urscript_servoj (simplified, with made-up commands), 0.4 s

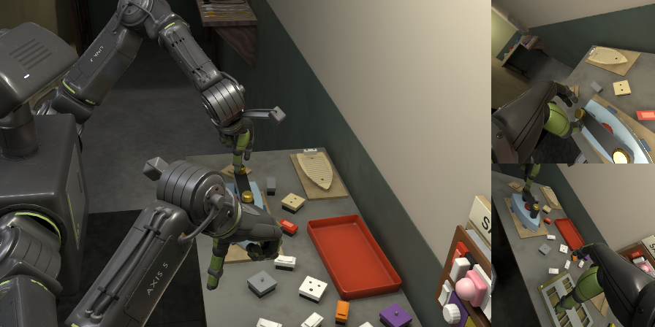R joints 130 75 -91 116 110 -82 12, 377 -274 213, 0 1 -100, 82 57 0, 96, tips 15 -12 123, 23 106 124, 6 106 125, -10 40 66, -21 39 60. L joints 140 12 -124 101 112 -95 136, 437 116 142, -1 0 -100, -37 -93 0, 37, tips 15 -21 125, 24 -73 126, 6 -72 125, -10 -41 62, -21 -40 56. Torso joints 240. Base. Camera 271 -856 782, 15 82 -55, 99 -16 3
right: servoj([2.2622, 1.3155, -1.5810, 2.0275, 1.9252, -1.4340, 0.2055])
right: rq_move(0)
right: set_thumb([0.015, -0.012, 0.123])
right: set_index([0.023, 0.106, 0.124])
right: set_middle([0.006, 0.106, 0.125])
right: set_ring([-0.010, 0.040, 0.066])
right: set_little([-0.021, 0.039, 0.060])
left: servoj([2.4443, 0.2150, -2.1655, 1.7651, 1.9468, -1.6524, 2.3692])
left: rq_move(158)
left: set_thumb([0.015, -0.021, 0.125])
left: set_index([0.024, -0.073, 0.126])
left: set_middle([0.006, -0.072, 0.125])
left: set_ring([-0.010, -0.041, 0.062])
left: set_little([-0.021, -0.040, 0.056])
set_torso([0.240])
set_base([0.000, 0.000, 0.0000])

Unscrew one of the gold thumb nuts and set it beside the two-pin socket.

right: servoj([2.2638, 1.3145, -1.5799, 2.0248, 1.9264, -1.4367, 0.2046])
right: set_middle([0.005, 0.106, 0.125])
right: set_ring([-0.010, 0.040, 0.067])
left: servoj([2.4639, 0.4910, -2.0857, 2.0490, 1.6222, -1.3528, 1.8033])
left: rq_move(157)
left: set_middle([0.006, -0.073, 0.125])
left: set_ring([-0.010, -0.041, 0.064])
left: set_little([-0.021, -0.040, 0.058])
set_torso([0.239])
set_base([0.000, 0.000, 0.0003])
